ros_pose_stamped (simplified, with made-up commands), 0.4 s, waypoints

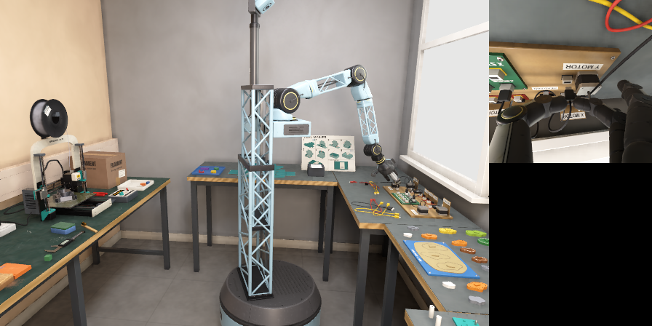R 840 52 64, 66 -5 -75, 22 97 13, 9, tips 0 -18 158, 30 93 177, 0 14 162, -30 93 177. Base. Camera -506 -1774 635, 19 96 -21, 98 -19 0
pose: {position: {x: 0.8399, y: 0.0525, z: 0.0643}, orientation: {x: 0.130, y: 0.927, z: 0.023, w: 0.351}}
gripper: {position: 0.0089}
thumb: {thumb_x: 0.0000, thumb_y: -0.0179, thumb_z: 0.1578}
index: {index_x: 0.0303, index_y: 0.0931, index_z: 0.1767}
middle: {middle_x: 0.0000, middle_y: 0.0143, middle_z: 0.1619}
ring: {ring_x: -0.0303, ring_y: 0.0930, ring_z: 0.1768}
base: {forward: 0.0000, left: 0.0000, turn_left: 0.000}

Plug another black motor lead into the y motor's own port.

gripper: {position: 0.0000}
thumb: {thumb_x: 0.0000, thumb_y: -0.0088, thumb_z: 0.1520}
index: {index_x: 0.0303, index_y: 0.0932, index_z: 0.1766}
middle: {middle_x: 0.0000, middle_y: -0.0008, middle_z: 0.1530}
ring: {ring_x: -0.0303, ring_y: 0.0931, ring_z: 0.1767}
base: {forward: 0.0001, left: 0.0000, turn_left: 0.000}
